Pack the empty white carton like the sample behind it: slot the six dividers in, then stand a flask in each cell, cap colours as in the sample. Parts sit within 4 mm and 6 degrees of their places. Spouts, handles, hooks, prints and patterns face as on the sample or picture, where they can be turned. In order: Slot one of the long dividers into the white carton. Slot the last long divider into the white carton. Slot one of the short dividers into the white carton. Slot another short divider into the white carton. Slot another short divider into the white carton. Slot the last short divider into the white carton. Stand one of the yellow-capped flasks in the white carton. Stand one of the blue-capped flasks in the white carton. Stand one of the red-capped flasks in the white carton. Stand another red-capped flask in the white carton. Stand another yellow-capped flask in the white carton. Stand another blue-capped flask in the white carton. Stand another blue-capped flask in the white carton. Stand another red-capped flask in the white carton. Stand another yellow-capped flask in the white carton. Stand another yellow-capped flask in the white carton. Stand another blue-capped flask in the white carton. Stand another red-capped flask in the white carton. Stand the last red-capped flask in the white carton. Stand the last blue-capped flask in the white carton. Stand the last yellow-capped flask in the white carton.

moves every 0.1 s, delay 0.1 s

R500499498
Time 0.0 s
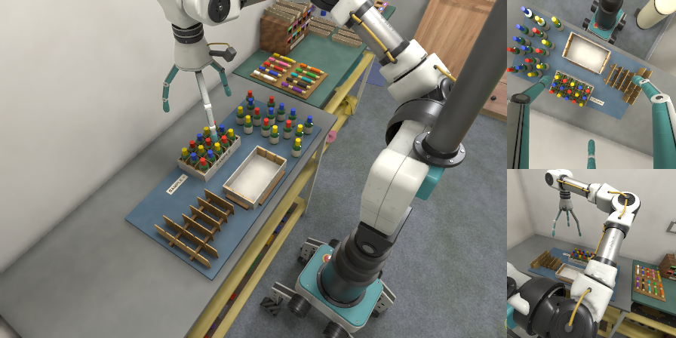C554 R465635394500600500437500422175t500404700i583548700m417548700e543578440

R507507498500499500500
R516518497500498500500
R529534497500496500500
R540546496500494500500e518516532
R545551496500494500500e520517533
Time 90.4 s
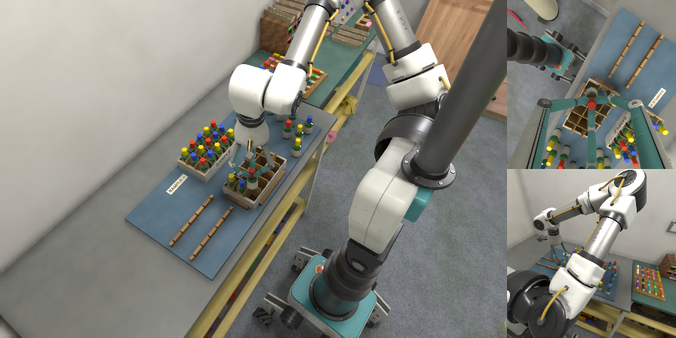C554 R496674374500600501417500556012t500488698i511506698m490506699e553563434

hold
hold
hold
R500501499
R500503499501500500500
R500507498
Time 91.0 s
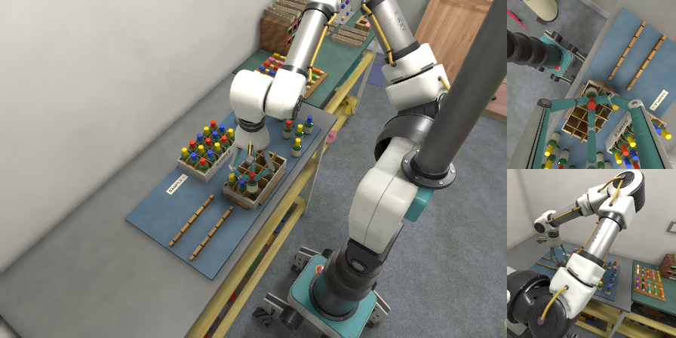C554 R496676373500600500417500556012t500488698i511506698m490506699e552564434

R500512498
R500521498501500500500
R500530499
R500534499e484511497
R500534498
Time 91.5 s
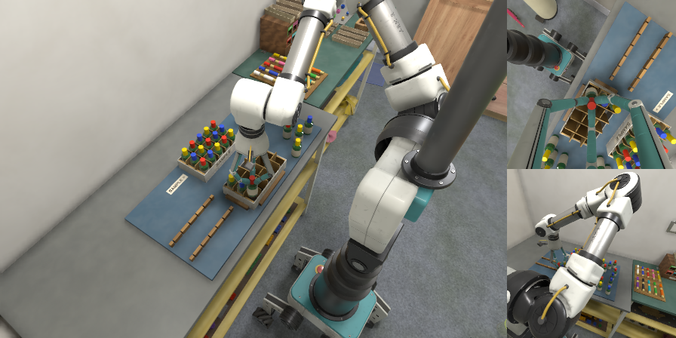C554 R496682374500600501417499556012t500488698i511506698m490506699e549566433

R501527498
R501519499
hold
R500504499
R500501498500500501500
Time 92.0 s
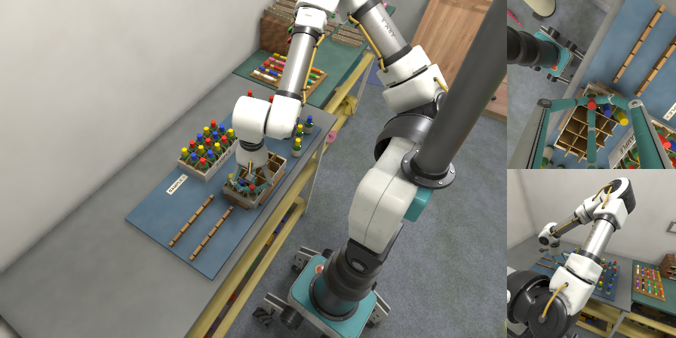C554 R496692374500600501417499556012t500488698i511506698m490506699e544569432

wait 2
R500499499
Rt500509497i487493495m514491494
Rt500503499i495498498m505497498
Rt500499500i501500500m499500500
R500498499t500499500i501501500m499501500
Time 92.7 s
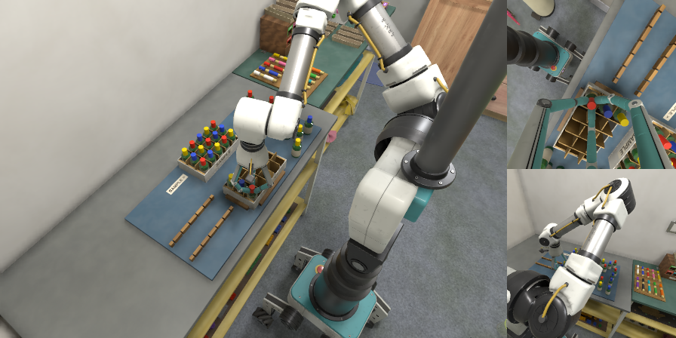C554 R496692373499600501417499556015t500486698i512507698m488507699e544569432

R500497499t500498500i501501500m499501500
R500491499t500498500i502501500m498501500
R501484501t500497500i503502500m497502500
R508479515t500497500m496502500
R516478531t500497501i503502501m496502501
R524483549500497499500t500497501e551498536
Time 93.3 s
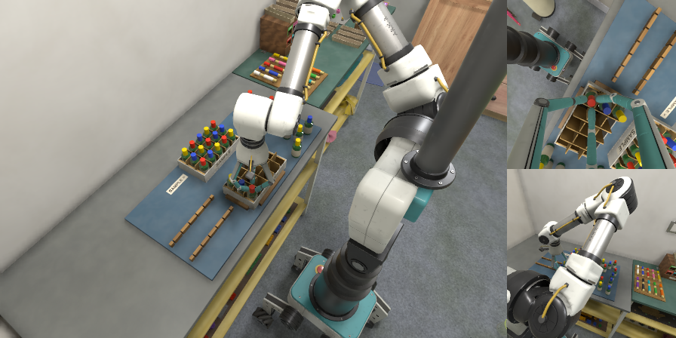C554 R496689374499600501417499556022t500483698i515509698m485509699e547568433

R530489561500494499500t500497501i502501501m498501500
R532494567500490499500
R533497569500489500500i501500500
R534499570500488499500i501500500m499500500e571520541
R534500570501488499500e571521535
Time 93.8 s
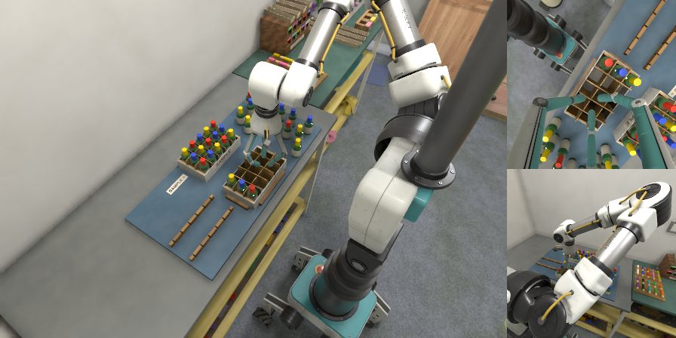C554 R506685396499600501413499549029t500479699i518510699m482511699e569570448

R534499569501488499500e572524530
R534499569501488499500
R534500569500488499500e574543528
R533501568500488499500e572553526
R530504562501489500500e565558522
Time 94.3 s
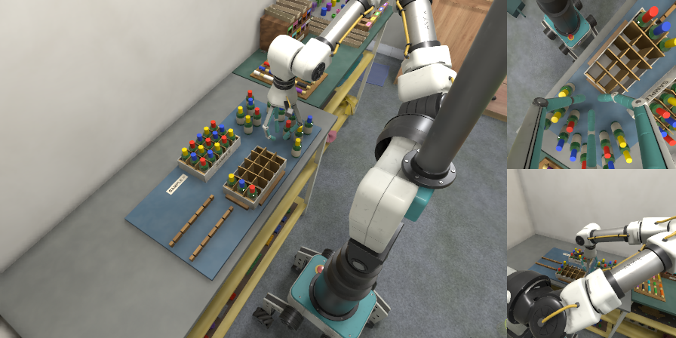C554 R519685423500600500406500535029t500479699i518510699m482510699e597580460

R526506552501491500500
R517505535501494499500
R510503518
hold
hold
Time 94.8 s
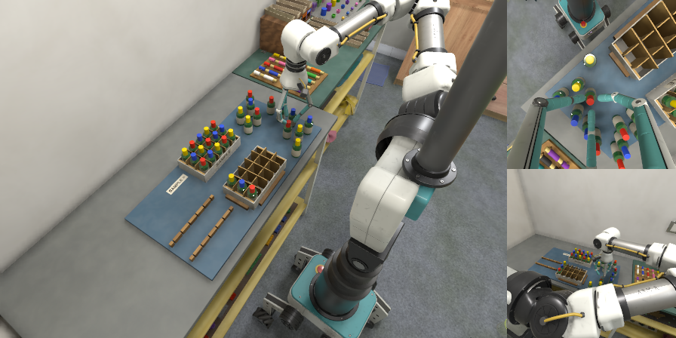C554 R528686442500600499403500525029t500479699i518510699m482510699e615595466

R500499499501500500500
hold
hold
R499506499t500502500i498499500m502499500
R499514499t500504500i496498500m504498500
R499518499t500504500
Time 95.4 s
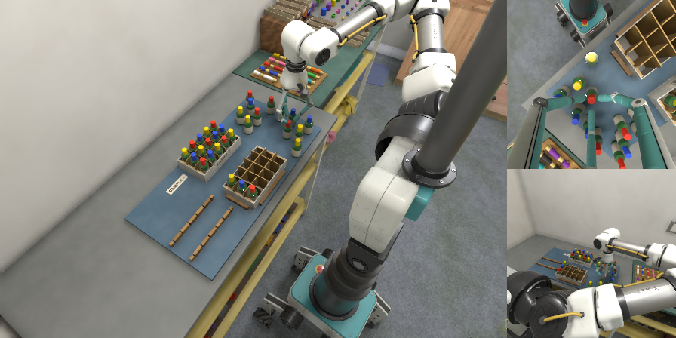C554 R528687442500600500403500524027t500480699i517510699m483510699e615596466

R500517499t500504500i496498500m504498500
R500512498t500504500i496498500m504498500e502514504
R500507498t500502500i498499500m502499500e503515504
Rt500507498i491495497m508495497e503513503
Rt500513496i484491494m515491494
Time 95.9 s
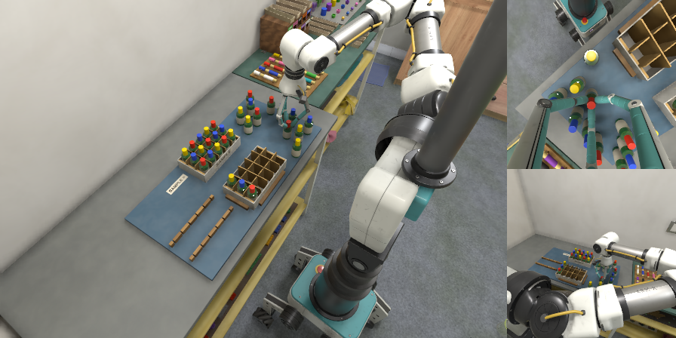C554 R528693442500600500403500524014t500486699i511507699m488507699e614600467

Rt500512496
R500497499i487492495
R500484499t500509497i488492495m512493495
R498468496i489492495m512493496
R489455485500503501500t500508497
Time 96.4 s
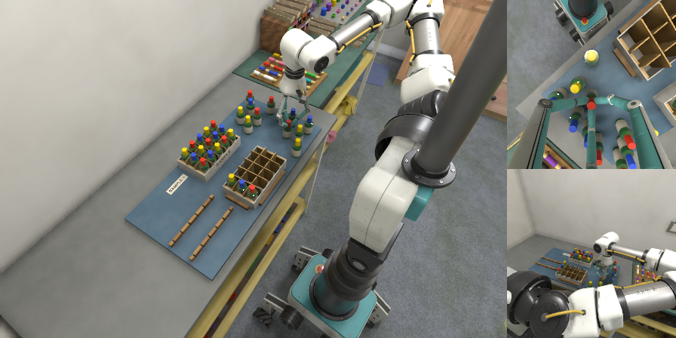C554 R528692442500600500403500524012t500488699i510507699m489507698e614601468

R478450471500506500500i489493496m511493496
R465459457500509500500e456462491
R456471446500511500500e440460488
R450484439500513500500e429464485
R449492436500514500500e426470482
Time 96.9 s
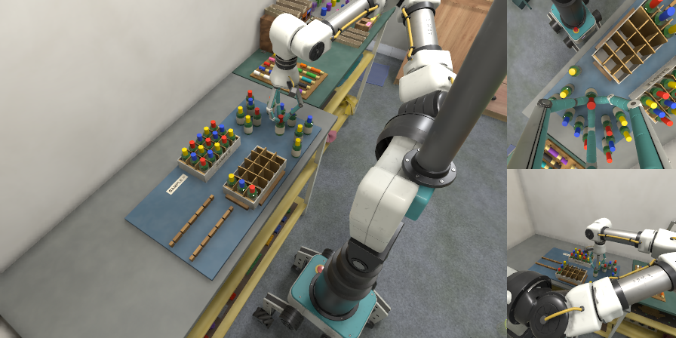C554 R518677431500600501406500533012t500487699i510506699m489506699e603589465

R448497435499514500500e425475478
R448498435499514500500e426479474
R448498435499514501500e427483469
R449499436500513501500e430486466
R454499441500510501500e438491467
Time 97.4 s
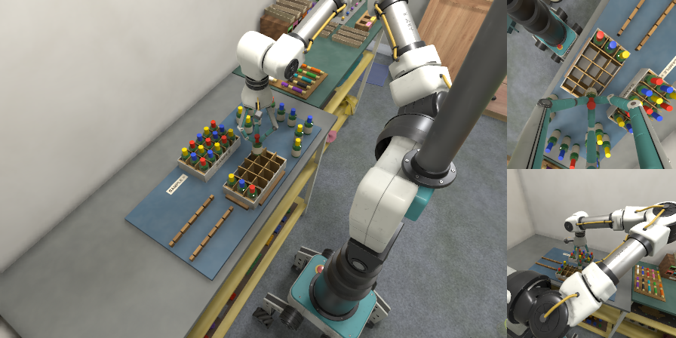C554 R498676407501600501413500550012t500487699i510506699m489506699e574578456

R460499450e449495471
R473499465e467499481
Re483501490
hold
hold
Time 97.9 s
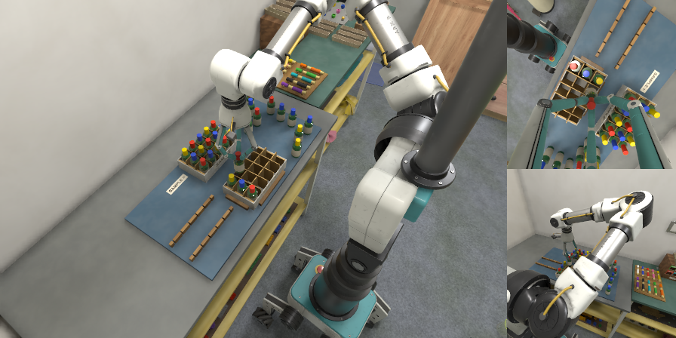C554 R485676392500600501417500556012t500487699i510506699m489506699e555575445

hold
hold
R499500498
R499502499
R499506499
R499512499
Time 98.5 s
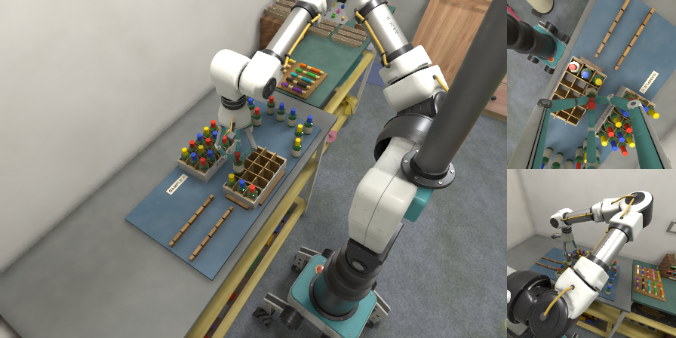C554 R485677392500600500417500556012t500487699i510506699m489506699e554576445

R500521498
R500530498
R500534498e488515502
R500534498e489514502
R500527499
